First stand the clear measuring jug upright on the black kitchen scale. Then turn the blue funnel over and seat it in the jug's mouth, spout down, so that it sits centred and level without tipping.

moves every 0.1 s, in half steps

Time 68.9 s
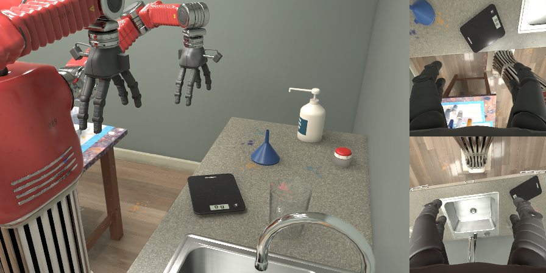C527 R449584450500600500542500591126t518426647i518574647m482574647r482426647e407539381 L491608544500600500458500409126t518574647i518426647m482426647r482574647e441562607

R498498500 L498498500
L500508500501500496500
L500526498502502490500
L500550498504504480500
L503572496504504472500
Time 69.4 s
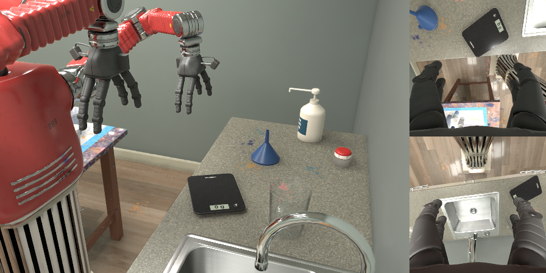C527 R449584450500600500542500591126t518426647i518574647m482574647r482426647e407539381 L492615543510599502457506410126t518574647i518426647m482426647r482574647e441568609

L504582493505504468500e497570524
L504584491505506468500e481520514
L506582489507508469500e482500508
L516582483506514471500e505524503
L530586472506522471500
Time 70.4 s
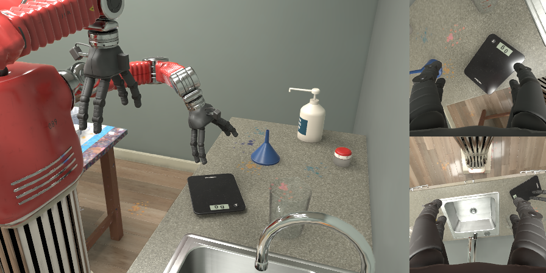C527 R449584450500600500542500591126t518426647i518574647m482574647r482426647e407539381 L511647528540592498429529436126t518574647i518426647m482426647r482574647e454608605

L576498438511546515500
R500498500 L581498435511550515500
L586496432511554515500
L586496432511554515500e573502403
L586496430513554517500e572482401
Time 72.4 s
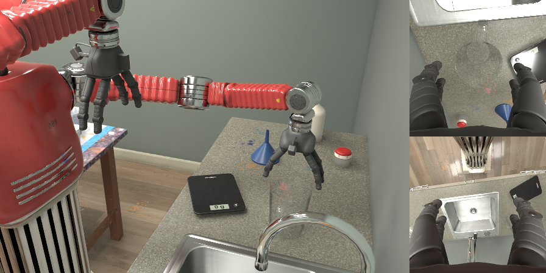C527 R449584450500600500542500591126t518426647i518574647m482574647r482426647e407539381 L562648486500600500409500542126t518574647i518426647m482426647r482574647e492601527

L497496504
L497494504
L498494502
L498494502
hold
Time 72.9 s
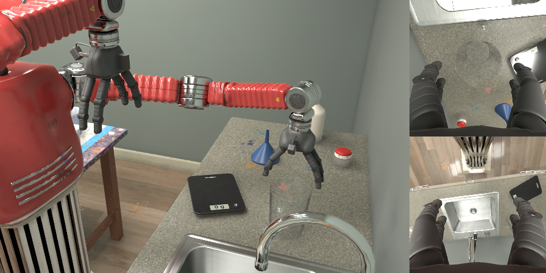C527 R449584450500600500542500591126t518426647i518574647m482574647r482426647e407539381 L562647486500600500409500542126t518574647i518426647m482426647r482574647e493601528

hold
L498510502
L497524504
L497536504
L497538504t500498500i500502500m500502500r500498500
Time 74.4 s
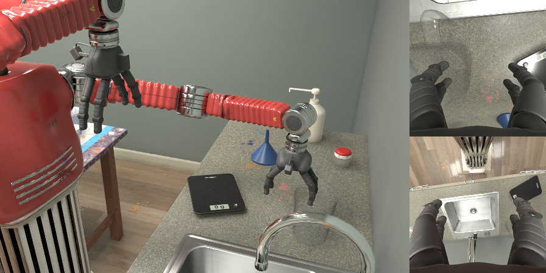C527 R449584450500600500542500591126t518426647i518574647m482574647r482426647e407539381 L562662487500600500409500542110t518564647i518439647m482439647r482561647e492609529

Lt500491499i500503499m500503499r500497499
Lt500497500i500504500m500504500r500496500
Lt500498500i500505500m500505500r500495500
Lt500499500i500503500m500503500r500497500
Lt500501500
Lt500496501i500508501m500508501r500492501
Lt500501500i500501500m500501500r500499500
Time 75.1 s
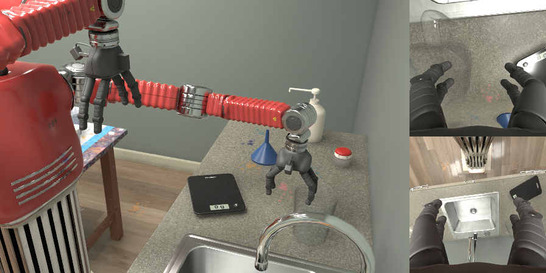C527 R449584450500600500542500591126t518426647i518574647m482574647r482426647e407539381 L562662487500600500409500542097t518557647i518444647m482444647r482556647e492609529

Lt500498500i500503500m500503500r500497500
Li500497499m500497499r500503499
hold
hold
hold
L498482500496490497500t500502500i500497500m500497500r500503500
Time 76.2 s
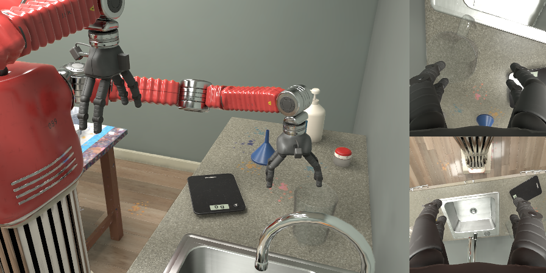C527 R449584450500600500542500591126t518426647i518574647m482574647r482426647e407539381 L562650485510599493401510502123t518569646i518431646m482431646r482569646e492607536

L504480493484432487500t500506500
L504490491484432487500e496526520
L504496491484432487500
L504496489484432487500
L506494491484432487500
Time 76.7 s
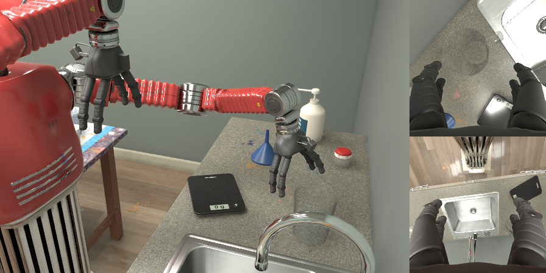C527 R449584450500600500542500591126t518426647i518574647m482574647r482426647e407539381 L565648482527596491420517442126t518574646i518426646m482426646r482574646e491612542

L504494491486434487500
L504494489486432487500
L505496487484432487500
L504496489484432487500
L504494489484430487500
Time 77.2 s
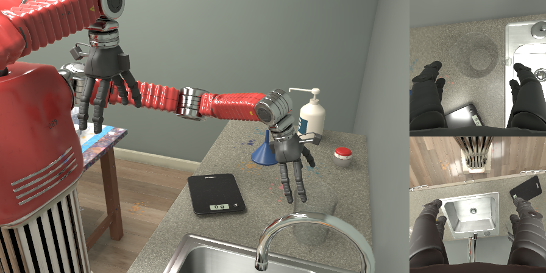C527 R449584450500600500542500591126t518426647i518574647m482574647r482426647e407539381 L567647480541591500471513405126t518574646i518426646m482426646r482574646e490615540

L505494487484432487500e500514463
L504496489486434487500e501504465
L504496489488438487500e504484472
L504494491490446490500e505474477
L503494495491460492500e502482482
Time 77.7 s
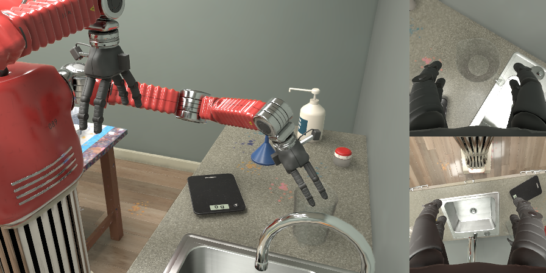C527 R449584450500600500542500591126t518426647i518574647m482574647r482426647e407539381 L569647477547587514525503403126t518574646i518426646m482426646r482574646e491614532

L501496496493474494500
L500496498496488497500
hold
hold
L498498502500500500500
L498500502
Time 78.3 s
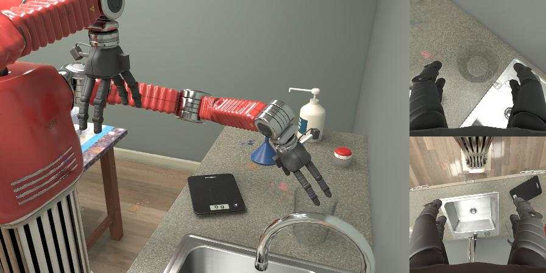C527 R449584450500600500542500591126t518426647i518574647m482574647r482426647e407539381 L569646477547587516533500406126t518574646i518426646m482426646r482574646e491613530

L505514503
L515528505
L521540508
L523542509t500498500i500502500m500502500r500498500
L523544509t500494500i500505500m500505500r500495500
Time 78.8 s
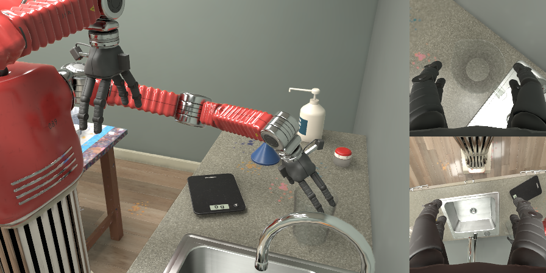C527 R449584450500600500542500591126t518426647i518574647m482574647r482426647e407539381 L574656478547587516533500406126t518573646i518427647m482427647r482573647e491615528

L521540508i500505500m500505500r500495500
L519536508t500496500i500505500m500505500r500495500
L515530507t500497500i500505500m500505500r500495500
L507516504t500500501i500503501m500503501r500497501
Lt500495502i500510502m500510502r500490502
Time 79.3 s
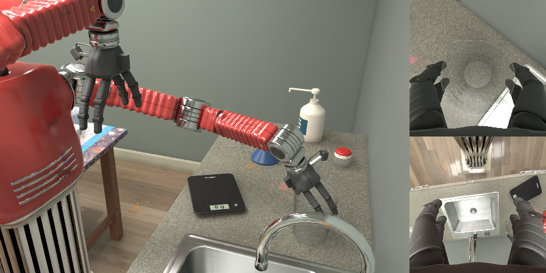C527 R449584450500600500542500591126t518426647i518574647m482574647r482426647e407539381 L578664480547587516533500406116t518567647i518434647m482434647r482566647e490617525

L500496500t500499500i500501500m500501500r500499500
Lt500499500i500502500m500502500r500498500
Lt500495501i500510502m500508502r500491502
Lt500488503i500519503m500518503r500481503
Lt500486502i500522502m500521502r500479502
Lt500487502i500521502
hold
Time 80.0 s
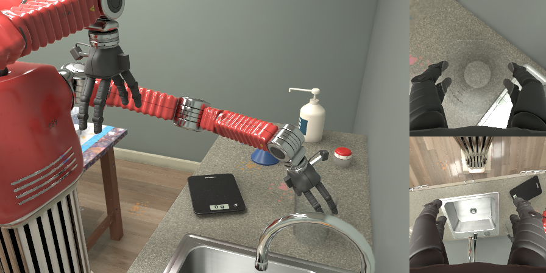C527 R449584450500600500542500591126t518426647i518574647m482574647r482426647e407539381 L578664479547587516533500406109t519563648i518438648m482439648r482561648e490617525

hold
L498478502
L495458503
L483438513
L464432525
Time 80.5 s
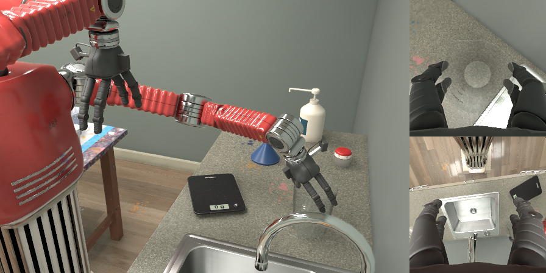C527 R449584450500600500542500591126t518426647i518574647m482574647r482426647e407539381 L576655481547587516533500406109t519563648i518438648m482439648r482561648e491615528

L442448543
L423478557
L412494568e480532606
L410496567
L408496569
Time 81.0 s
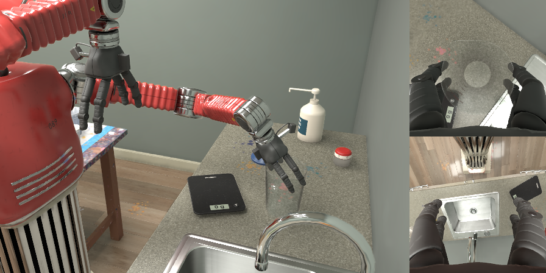C527 R449584450500600500542500591126t518426647i518574647m482574647r482426647e407539381 L556651496548586516533500405109t519563648i518438648m482439648r482561648e487619552

L406496570
L406496570
L406496570
L408496569
L408496569
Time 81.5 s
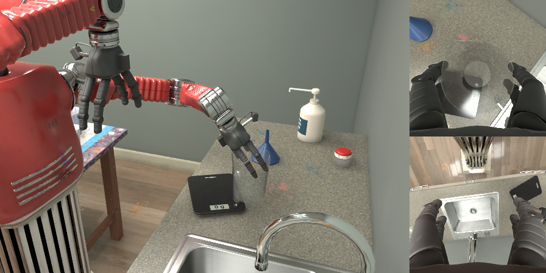C527 R449584450500600500542500591126t518426647i518574647m482574647r482426647e407539381 L535651512548586516533500405109t519563648i518438648m482439648r482561648e478619577

L408496569
L410496567
L413502564
L420508559
L442516543
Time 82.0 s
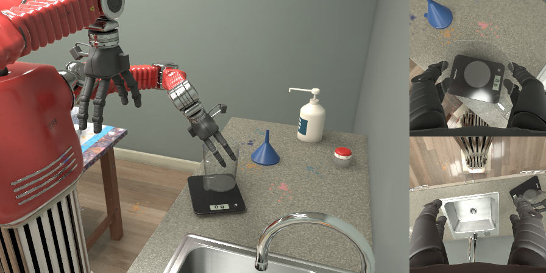C527 R449584450500600500542500591126t518426647i518574647m482574647r482426647e407539381 L511652530548586516533500405109t519563648i518438648m482439648r482561648e463611598

L463518529
L483514513
hold
L498498500
hold
hold
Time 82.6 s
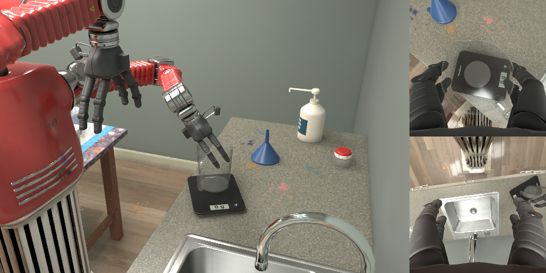C527 R449584450500600500542500591126t518426647i518574647m482574647r482426647e407539381 L508655533547587516533500406109t519563648i518438648m482439648r482561648e458608602

hold
Li500522503m500519502r500482502
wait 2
L498506500
L498516498i500520502m500517502r500483502
L498520498
L498518500t499489502i500519502m500516502r500485502
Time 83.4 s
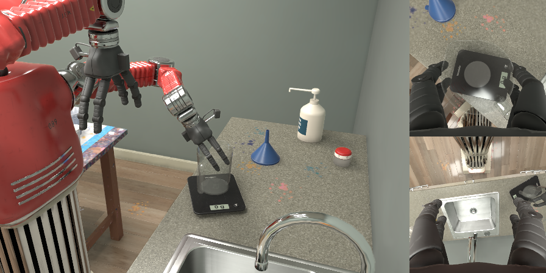C527 R449584450500600500542500591126t518426647i518574647m482574647r482426647e407539381 L508658532547587516533500406109t519563648i518438648m482439648r482561648e459609602

L498510502t499490502
Lt500492501i500514502m500512501r500489501
L498498500t500497501i500505501m500504501r500496501
Lt501500500i500499500m500499500r500501500
hold
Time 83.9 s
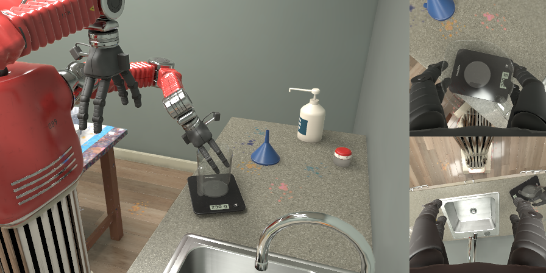C527 R449584450500600500542500591126t518426647i518574647m482574647r482426647e407539381 L508659532547587516533500406111t518564647i518437647m482439648r482561648e458610602

Lt500501500m500499500
Li500500501r500501500
Lt499503501i500498501m500497501r500503501
Lt500507500i500493500m500493500r500509500
Lt500509499i500490499m500491499r500509499
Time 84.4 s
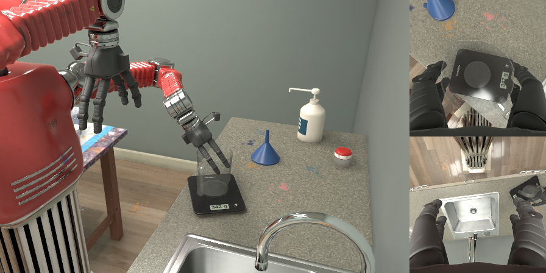C527 R449584450500600500542500591126t518426647i518574647m482574647r482426647e407539381 L508659532547587516533500406118t519568648i518434648m482435648r482565648e458610602

Lr500507499
Lt500502499i500497499m500496499r500503499
Lt500499500r500502499
hold
hold
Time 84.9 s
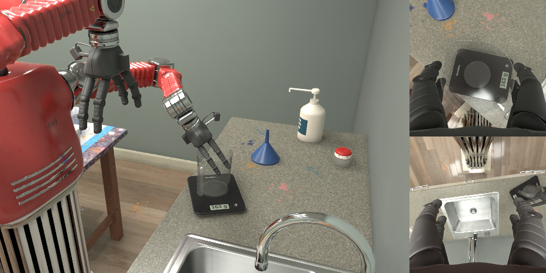C527 R449584450500600500542500591126t518426647i518574647m482574647r482426647e407539381 L508659532547587516533500406126t519574646i518426647m482427647r482573647e458610602

Rt500503500i500497500m500497500r500503500 L490482498m500499500
R500498502t500507500i500493500m500493500r500507500 L482464496
R507506504506506501500t500510500i500490500m500490500r500510500 L480444500
R519516508514512503500t500511500i500490500m500490500r500510500 L486440509500500502500t500498500i500502500m500502500r500498500
R536530516525520505500t500509500i500490500m500490500r500510500 L509456526499500506500t500494500i500506500m500505500r500495500
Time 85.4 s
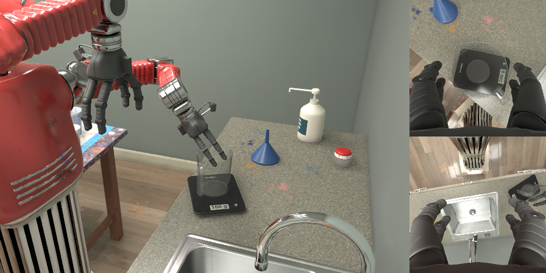C527 R451586451499600505545496589111t518436647i518564647m482564647r482436647e408541380 L504650532547587516533500406126t519574646i518426647m482426647r482573647e458607602

R551540521535528507500t500507500i500489500m500489500r500511500 L534482542498498508500t500491500i500509500m500508500r500492500
R560550525541534509500t500505500i500489500m500489500r500511500 L547496551496498507500t500489500i500510500m500510499r500490500
R566556528545538507500t500505500i500489500m500489500r500511500e523564466 L549500551497498505500t500490500i500510500m500510499r500489500
R565556530547538508500t500506500i500489500m500489500r500511500e520568465 L547500551497500505500t500493500i500511500m500510499r500489500
R563554530547538508500t500507500i500489500m500489500r500511500e517572467 L545500550499500506500t500495500i500511500m500510500r500489500
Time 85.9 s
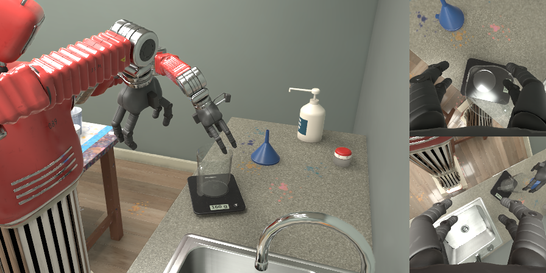C527 R466599458499591541570472565086t518446647i518548647m482548647r482452647e415556372 L515648544541590514534500406102t519559647i518441647m482441647r482559647e452599608

R563558530547538508500t500508500i500490500m500490500r500510500e517578469 L547500551499500506500t500495500i500512500m500511500r500489500
R565560530547540508500t500508500i500496500m500496500r500504500 L549500551497500505500t500494500i500511500m500511500r500489500
R563558530547540510500t500509500i500496500m500496500r500504500 L547500551497498505500t500493500i500512500m500512500r500489500
R561558531547538510500t500504500i500499500m500499500r500501500 L545500550499498506500t500492500i500512500m500512500r500489500
R563558531547538508500t500507499i500484497m500484497r500516497 L547500551499500506500t500492500i500512500m500512500r500488500
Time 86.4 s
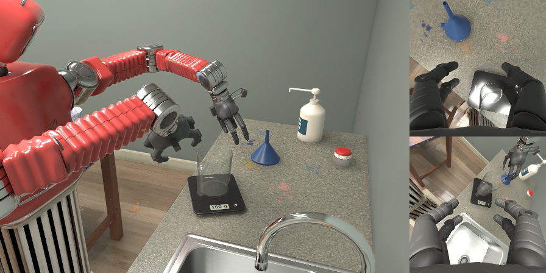C527 R484614467512568573589461522065t518458647i518539647m482539647r482461647e419577366 L528649557535593513535500406076t519550647i518458647m482457647r482543647e450598609

R565560532547540508500t500501500i500499500m500499500r500501500 L547500551497500505500t500492500i500505500m500505500r500495500
R563558531547540508500t500503500i500501500m500501500r500499500e510586500 L547500551497498505500t500491500i500504500m500505500r500495500
R561558533547538508500 L545500550499498506500t500491500i500502500m500503500r500497500
R560558535545538507500 L545500550499500506500t500495500
R562560535547540508500 L547500551499500506500t500495500
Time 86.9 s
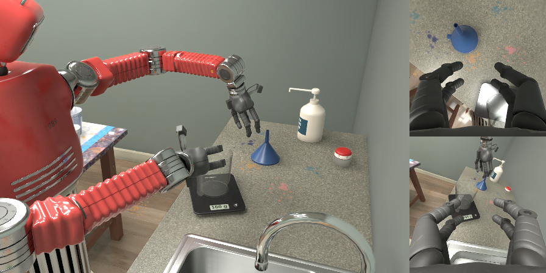C527 R501629476536535586592469475060t518462647i518537647m482537647r482463647e422602367 L540650570529595511535500406056t519537647i518465647m482465647r482535647e453600607

R564558536547540508500 L549498551497500505500i500505499m500505499r500495499
R562556535545538507500 L547500549497498505500t500493499i500511498m500511498r500489498
R556552534543536507500 L545500550499498506500t500499500i500501500m500501500r500499500
R550548533538534506500 L547500551499500506500i500497501m500497501r500503501
R536534522527526506500 L547498551499500506500i500494501r500506501
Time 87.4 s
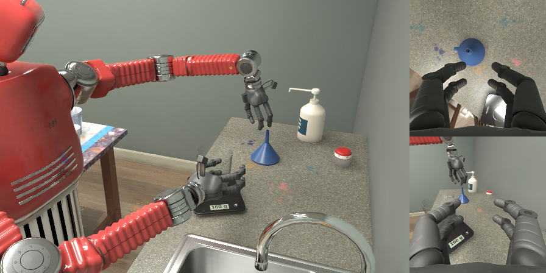C527 R518643484562506578578493438060t518462647i518538647m482538647r482462647e422633381 L553651583523597509536500407048t519533647i518470646m482469646r482530646e461606601

R523522515520516504500 L547498549499498506500
R511508506510508500500 L539498541499498504500
L528500530500500502500
L514498519
R498496502500500500500
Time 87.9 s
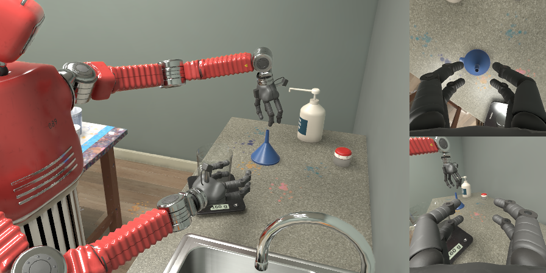C527 R522646486568500573573500432060t518462647i518538647m482538647r482462647e420642388 L562651593519598507536500407052t519534647i518466647m482467647r482534647e469608592

hold
hold
hold
hold
R497496504
R495492503
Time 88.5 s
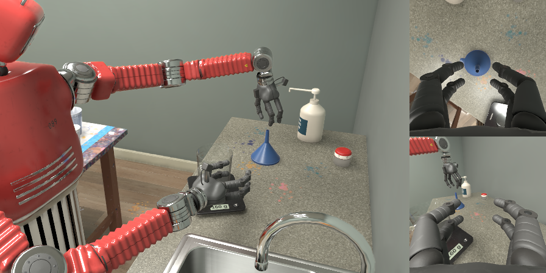C527 R522646486568500573573500432060t518462647i518538647m482538647r482462647e420642388 L562651593520598508536500407052t519534647i518466647m482467647r482534647e469608592

hold
hold
hold
L501512504t500497500i500503500m500503500r500497500
L503526505t500493500i500506500m500506500r500493500
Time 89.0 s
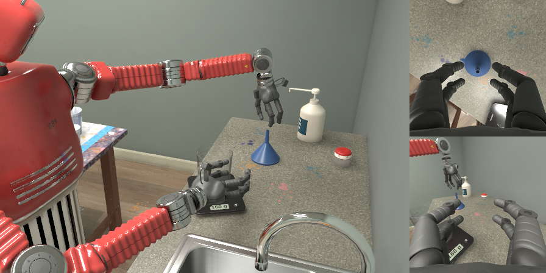C527 R521645486568500573573500432060t518462647i518538647m482538647r482462647e421641387 L562653593520598508536500407050t519533647i518467647m482467647r482533647e469608592

L503532505t500490500i500510500m500510500r500490500
L503532505t500498499i500503499m500503499r500497499
L505530503t500495498i500508498m500508498r500492498
L505530503t500498500i500502500m500502500r500498500
L505526503t500493501i500505501m500505501r500495501
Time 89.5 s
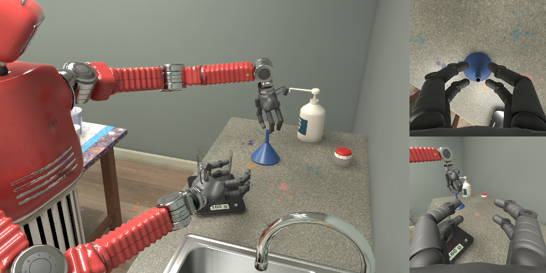C527 R521646486568500573573500432060t518462647i518538647m482538647r482462647e421641387 L564661594520598507536500407033t519525646i518476646m482476646r482523646e470611590

L504522503t500492501i500506501m500506501r500497501
L500514502t500496500i500504500m500504500r500496500
Lt500495500i500505500m500505500r500494500
L498496500t500498499i500502499m500502499r500498499
Lt500495499i500507498m500507498r500493498
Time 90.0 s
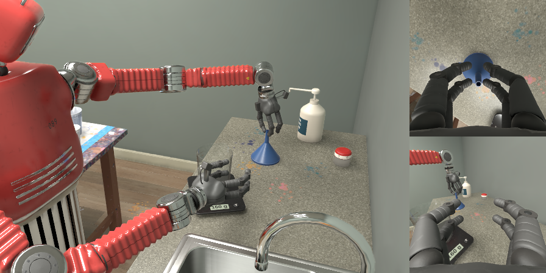C527 R521646486568500573573500432060t518462647i518538647m482538647r482462647e421641387 L564664594520598508536500407019t519517646i518482646m482482646r482518646e470612590

Lt500498500i500502500m500502500r500498500
Lt500497501i500503501m500503501r500497501
Lt500497501i500502501m500502501r500497501
Lt500496500i500504500m500504500r500496500
Lt500499500i500501500m500501500r500499500
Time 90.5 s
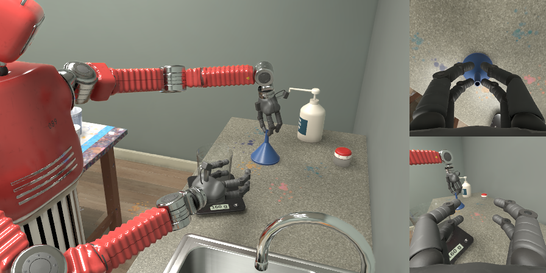C527 R521646486568500573573500432060t518462647i518538647m482538647r482462647e421641387 L564664594520598508536500407010t519512647i518486646m482485647r482515647e470612590

Lt500497498i500505498m500506498r500494498
Lt500494497i500509496m500511495r500489495
Lt500492496i500512495m500514494r500486494
Li500508497
Lt500497499i500505498m500512495r500488495
Lt500503502i500496502m500504499r500496499
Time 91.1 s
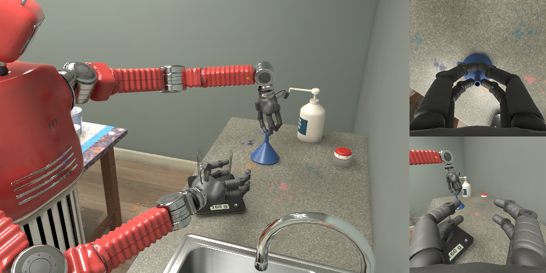C527 R521646486568500573573500432060t518462647i518538647m482538647r482462647e421641387 L564664594520598508536500407000t519507644i518494643m482487646r482513646e470612590

hold
hold
Lt500498499i500502499m500509497r500491497
Lt500495497i500508496m500513494r500487494
Lt500495497
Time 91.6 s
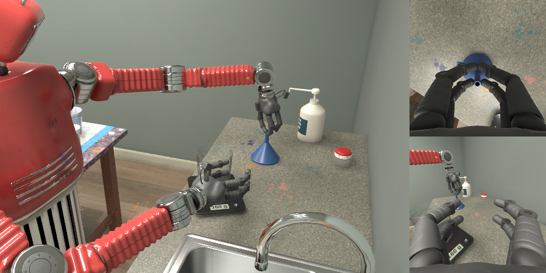C527 R521646486568500573573500432060t518462647i518538647m482538647r482462647e421641387 L564664594520598508536500407000t519507644i518494643m482487646r482513646e470612590

Li500505498r500488495
Lt500503501i500496502m500504499r500497499
hold
Lr500496499
Lt500498500i500502499m500509497r500491497
L498494502t500495498i500508497m500513495r500487495
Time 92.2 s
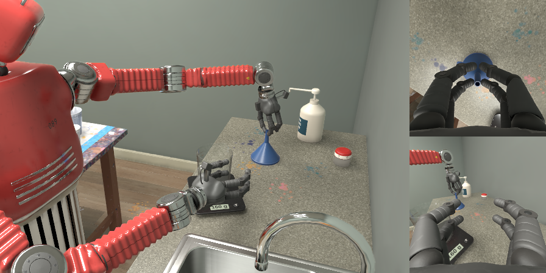C527 R521646486568500573573500432060t518462647i518538647m482538647r482462647e421641387 L564664594520598508536500407002t519509645i518491645m482486646r482514646e470612590

L500480502t500495498
L497464495i500505497
L490454469t500503501i500496501m500504498r500496498
L482450441
L476458419
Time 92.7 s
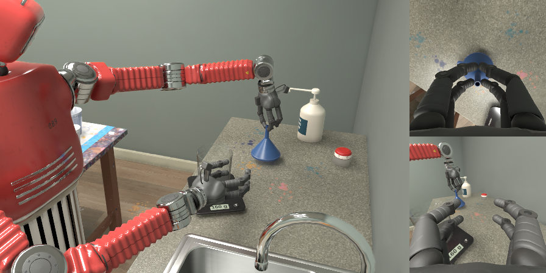C527 R521646486568500573573500432060t518462647i518538647m482538647r482462647e421641387 L563658590520598508536500407000t519508645i518493644m482486646r482514646e470610591

L471466404t500498499i500502499m500509497r500491497
L470474400500500502500t500494498i500507497m500513495r500487495
L468474397
L468472397
L470472400t500503501i500496502m500504499r500496499
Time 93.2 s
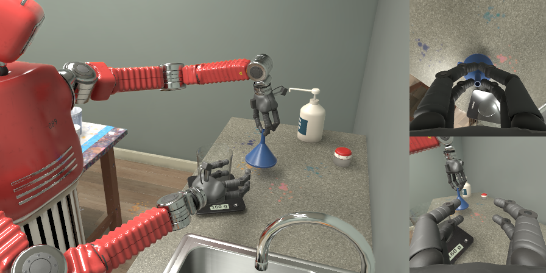C527 R521646486568500573573500432060t518462647i518538647m482538647r482462647e421641387 L555649563520598508536500407000t519506644i518494643m482487646r482513646e470610590

L470472398
L470472398t500503501m500504499
L470472398t500498500i500503499m500509497r500491497
L470472400t500495498i500508497m500513495r500487495
L469472402e529486461
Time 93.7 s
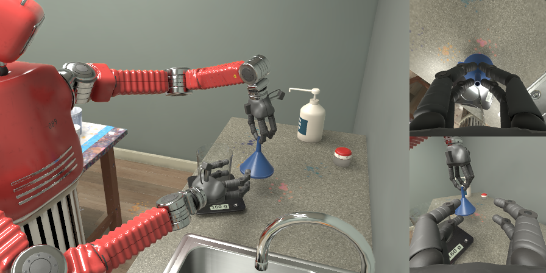C527 R521646486568500573573500432060t518462647i518538647m482538647r482462647e421641387 L547643536520598508536500407000t519507645i518493644m482487646r482514646e477612581

L468472397e531468461
L468470397t500503501i500496501m500504499r500496499e531458459
L470474400e529456457
L471474404e528454455
L473476415t500498499i500502499m500509496r500491496e524458456
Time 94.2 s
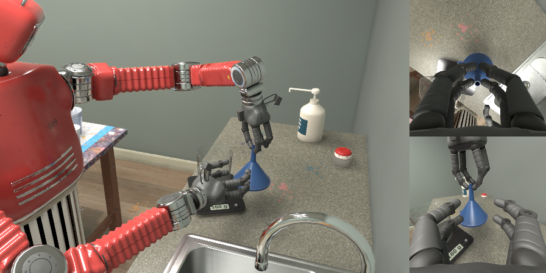C527 R521646486568500573573500432060t518462647i518538647m482538647r482462647e421641387 L540636509520598508536501407003t519509645i518491645m482486647r482514647e485602570

L479480436t500495497i500508496m500513494r500487494e518466463
L487484456i500508497
L494492480t500497499i500505498
Lt500503502i500496502m500503499r500496499
hold
